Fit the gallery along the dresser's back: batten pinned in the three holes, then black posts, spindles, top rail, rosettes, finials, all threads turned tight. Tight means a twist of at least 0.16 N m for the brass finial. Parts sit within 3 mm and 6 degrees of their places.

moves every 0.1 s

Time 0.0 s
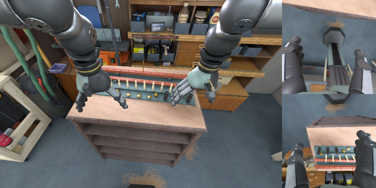C548 R550592325501600500400501505126t500425645i523574647m500574647r477574647e610508284 L465585313500600500600500495126t500576645i523426647m500426647r477426647e398495287 E503548

R500499499 L500499499
Li500498499r500498499
Li500490495r500490495
Li500486493r500486493
L500500498i500480489r500480489
Li500485491r500485491
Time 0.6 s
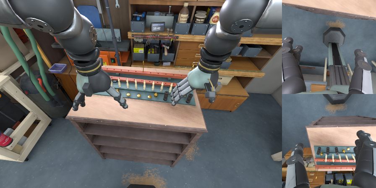C548 R550592325501600500400501505126t500425645i523574647m500574647r477574647e610508284 L466585313500600500600500495126t500576645i523408638m500426647r477408638e398495287 E503548

Li500487491r500487491
Li500491493r500491493
hold
hold
Ri500503499r500503499
Ri500511495r500511495
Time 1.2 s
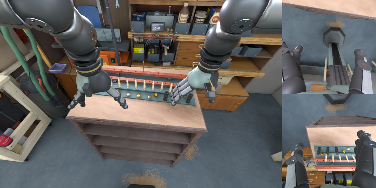C548 R550592325501600500400501505126t500425645i523575646m500574647r477575646e610508284 L466585313500600500600500495126t500576645i523398630m500426647r477398630e398495287 E503548

Ri500517491r500517491
Ri500519489r500519489
Ri500516489r500516489
Ri500512491r500512491
Ri500508493r500508493
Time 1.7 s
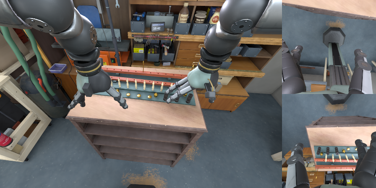C548 R550592325501600500400501505126t500424645i523599632m500574647r477599632e610508284 L466585313500600500600500495126t500576645i523398630m500426647r477398630e398495287 E503548

Ri500505496r500505496
hold
B503502499
B511506498
B523511495
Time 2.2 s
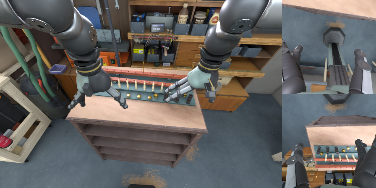C547 R550592326500600500400500505126t500424645i523603629m500574647r477603629e609508285 L465584314500600501600500495126t500576645i523398630m500426647r477398630e397496288 E503548

B533516493
B541521491
B546523491
B549524490
B547524490
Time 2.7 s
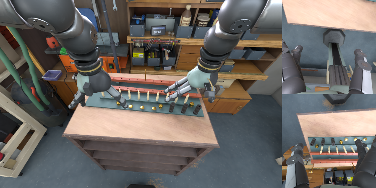C548 R550592325501600499400501505126t500424645i523603629m500574647r477603629e611508281 L466585313500600500600500495126t500576645i523398630m500426647r477398630e399495283 E503548

B543522491
B537519492
B528514494
B518509496
hold
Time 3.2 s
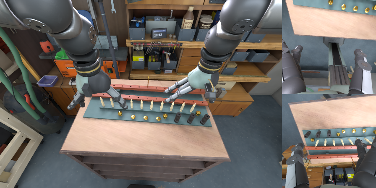C548 R550592324501600499400501505126t500424645i523603629m500574647r477603629e611507281 L466585312500600500600500495126t500576645i523398630m500426647r477398630e398495284 E503548

L502498496
R502499495
hold
hold
hold
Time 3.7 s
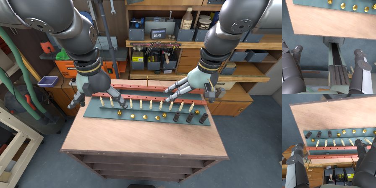C548 R550592326500600500400500505126t500424645i523603629m500574647r477603629e609508285 L465584314500600500600500495126t500576645i523398630m500426647r477398630e397495288 E503548

hold
hold
hold
hold
Rt500502500m500499500 L494501505502500500500t500498500m500502500
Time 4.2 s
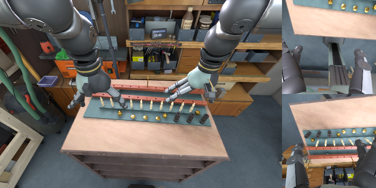C548 R550592325501600500400501505126t500425645i523603629m500574647r477603629e610508284 L465585313500600500600500495126t500575645i523398630m500426647r477398630e397495287 E503548

Rt500505500m500495500 L487504515505499500500t500495500m500505500
Rt500508500m500492500 L478507525508499500500t500492500m500508500
Rt500510500m500490500 L471508533510498500500t500490500m500510500
Rt500510500m500490500 L466509536512498500500t500490500m500510500
Rt500509500m500490500 L465509537513498500500t500491500m500510500
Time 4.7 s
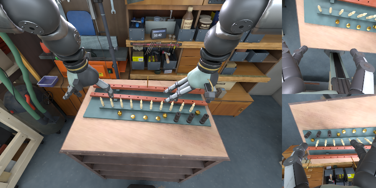C548 R550592325501600500400501505105t500437646i523603629m500560647r477603629e610508284 L452589330500599517600500497105t500563646i523398630m500440647r477398630e389501285 E503548

Rt500507499m500490499 L465509538513498500500t500493500m500510500e481515494
Rt500506499m500489499 L465510539513498501500t500494500m500511500
Rt500506500m500489500 L465510540514498501500t500494499m500511500
Rt500507500m500489500 L465510540514498500500t500493499m500511500
Rt500508500m500489500 L465510539514498500500t500492500m500511500
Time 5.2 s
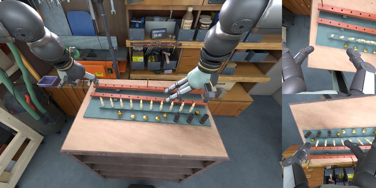C548 R550592325500600500400501505080t500446645i523603629m500544646r477603629e610508284 L433595353499592539600500501080t500553645i523398630m500456647r477398630e378511282 E503548

Rt500509500m500489500 L466510539513498500500t500492500m500511500e481531498
Rt500509499m500489500 L468509537513498500500t500491500m500512500e482537500
Rt500509500m500488500 L470508534512498501500t500491500m500512500e484532498
Rt500509500m500488500 L478506525509498501500t500491500m500512500e489523498
Rt500509500m500488500 L487503516506499500500t500491500m500512500e493517499
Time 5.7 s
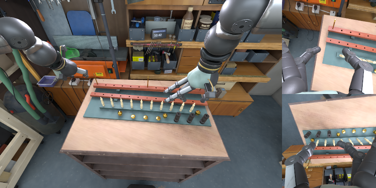C548 R550592325501600500400501505051t500458645i523603629m500527647r477603629e610507284 L418600370497583555600500505051t500542645i523398630m500473647r477398630e370527280 E503548

Rt500510500m500495500 L495500507504500500500t500491500m500506500e496509499
Rt500511500m500495500 L499499501502500500500t500490500m500505500e499504501
Rt500512500 Lt500489500
Rt500512500 Lt500488500
Rt500503499i500499501m500494499r500499501 Lt500497499i500499499m500505499r500499499
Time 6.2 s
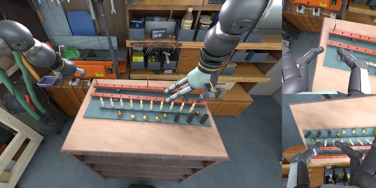C548 R550592325501600500400501505029t500473645i523603629m500520646r477603629e610508284 L417600372497582557600500505030t500528646i523398630m500480647r477399630e368530279 E503548

Rt500511496i500496504m500481493r500496504 Lt500489496i500501501m500517493r500501501
Rt500503500i500499500m500501500r500499500 L502498498t500497500i500499499m500499500r500499499
R501499498t500502500i500501499m500502501r500501499 Lt500496500
Rt500501501m500510503 L502497498i500498498m500491503r500498498
Rt500501501
